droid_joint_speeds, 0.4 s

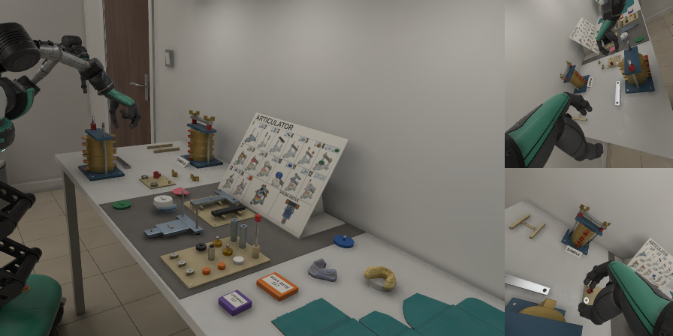R joints 149 19 -116 105 95 -58 73, 517 38 189, -2 1 -100, 98 20 -2, 35, tips 15 22 124, 24 72 125, 6 72 126, -10 40 66, -21 39 60. L joints 150 102 -92 124 111 -93 -1, 369 350 263, 0 -1 -100, -86 52 0, 64, tips 15 -7 124, 24 -86 125, 6 -86 126, -10 -41 66, -21 -39 60. Torso joints 155. Base. Camera 650 -1449 513, 22 93 -31, 98 -21 6

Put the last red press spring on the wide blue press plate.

[-0.21, -0.21, -0.35, -0.25, -0.25, 0.00, 0.58, 0.64, 0.000, 0.000, 0.000, 0.000, 0.000, 0.000, 0.000, 0.000, 0.000, 0.000, 0.000, 0.000, 0.000, 0.000, 0.000, -0.01, 0.00, -0.01, 0.00, 0.00, 0.01, 0.00, 0.34, 0.000, 0.000, 0.000, 0.000, 0.000, 0.000, 0.000, 0.000, 0.000, 0.000, 0.000, 0.000, 0.000, 0.000, 0.000, 0.002, 0.000, 0.000, 0.000]
